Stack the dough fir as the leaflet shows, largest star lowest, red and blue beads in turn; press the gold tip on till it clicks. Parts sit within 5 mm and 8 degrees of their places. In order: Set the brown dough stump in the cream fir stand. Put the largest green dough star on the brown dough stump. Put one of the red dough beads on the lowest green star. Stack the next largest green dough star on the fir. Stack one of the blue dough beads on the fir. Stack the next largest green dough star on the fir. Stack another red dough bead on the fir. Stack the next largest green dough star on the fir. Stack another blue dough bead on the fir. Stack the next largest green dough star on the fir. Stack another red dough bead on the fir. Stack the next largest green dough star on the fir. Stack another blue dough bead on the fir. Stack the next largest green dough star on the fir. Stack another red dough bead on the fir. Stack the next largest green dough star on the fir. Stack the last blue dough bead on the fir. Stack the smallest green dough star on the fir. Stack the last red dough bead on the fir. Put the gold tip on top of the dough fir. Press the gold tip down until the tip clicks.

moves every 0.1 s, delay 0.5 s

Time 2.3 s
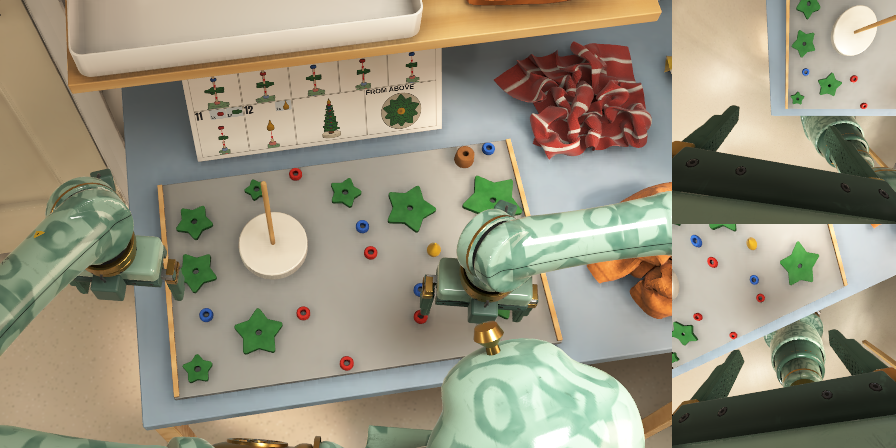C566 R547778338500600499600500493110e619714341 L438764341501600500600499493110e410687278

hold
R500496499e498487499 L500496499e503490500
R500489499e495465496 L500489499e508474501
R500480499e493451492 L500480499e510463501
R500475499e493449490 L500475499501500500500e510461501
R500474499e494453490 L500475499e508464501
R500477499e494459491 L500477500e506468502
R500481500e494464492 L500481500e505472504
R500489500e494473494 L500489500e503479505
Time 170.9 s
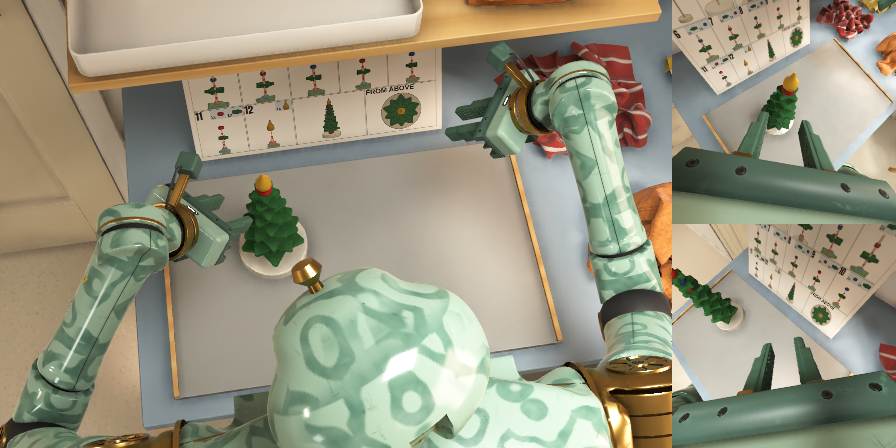C566 R542768405441576528543501590027e597765332 L467767369542576550578499437040e413767292

hold
hold
hold
hold
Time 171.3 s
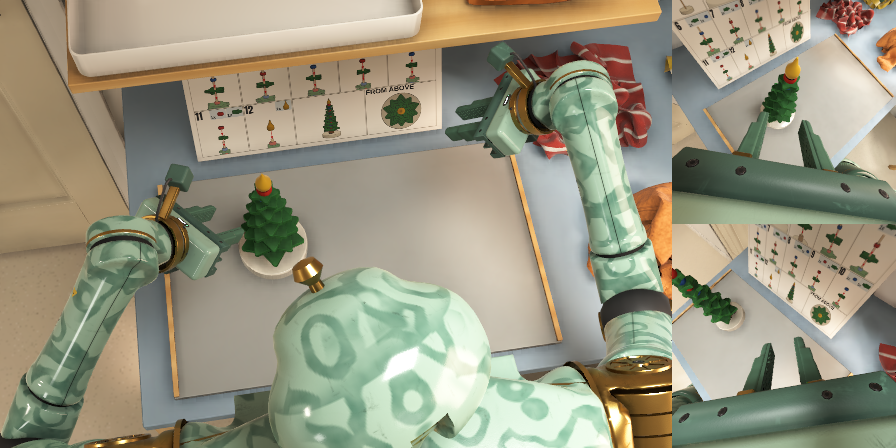C566 R542768405441576528543501590027e597765332 L465768366542576550577499437040e410766287

hold
hold
hold
hold
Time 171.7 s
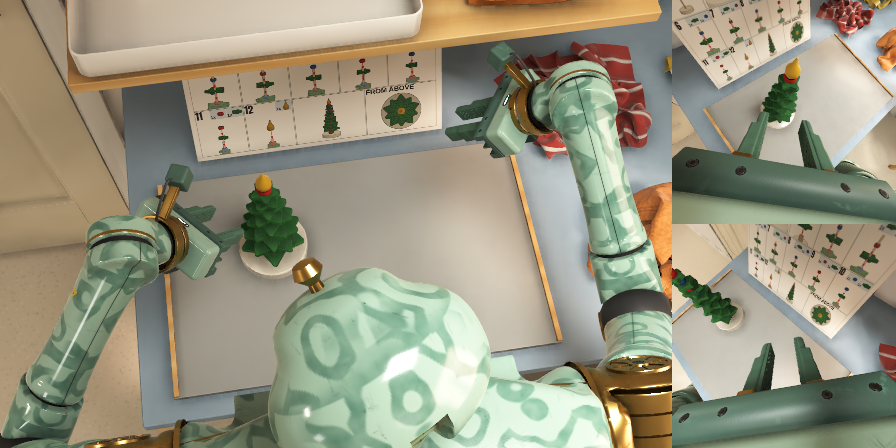C566 R542768405441576528543501590027e597765332 L465768366542576550577499437040e410766288

hold
hold
hold
hold
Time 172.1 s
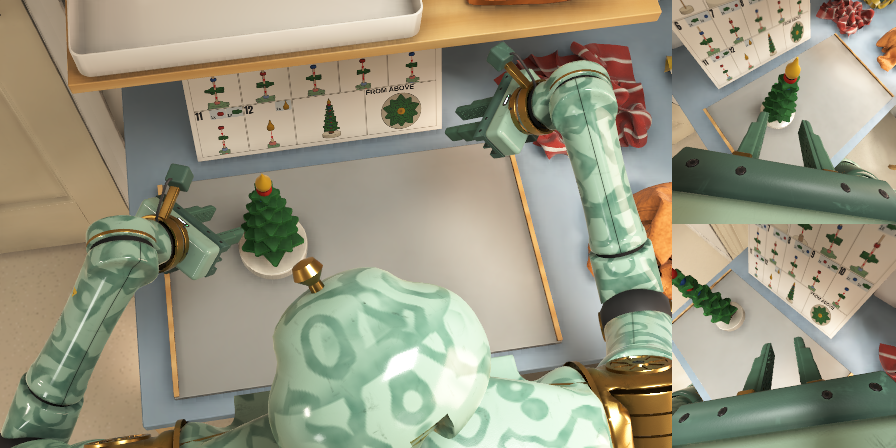C566 R542768405441576528543501590027e597765332 L465768366542576550577499437040e410766288

done
